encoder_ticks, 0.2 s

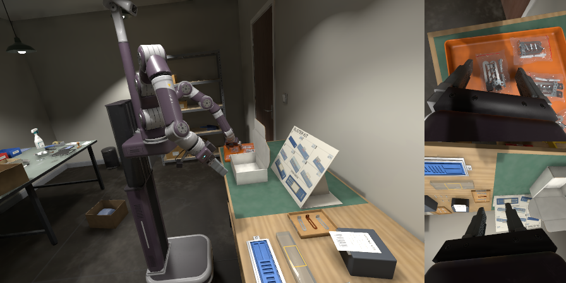R joints 61 18 29 111 -105 -38 36, 350 -440 275, 60 16 -79, -25 97 0, 44. L joints 12 56 63 38 89 -31 140, 500 399 29, 24 57 -78, 92 -39 0, 94. Torso joints 882. Base. Camera 332 -1122 618, 0 95 -32, 99 -3 -11
2747,2257,2375,3307,854,1612,2461,44,2186,2682,2760,2482,3057,1699,3637,94,882,0,0,2048

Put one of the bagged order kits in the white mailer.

2747,2258,2375,3307,854,1612,2462,44,2188,2684,2762,2477,3051,1702,3641,94,882,0,0,2048
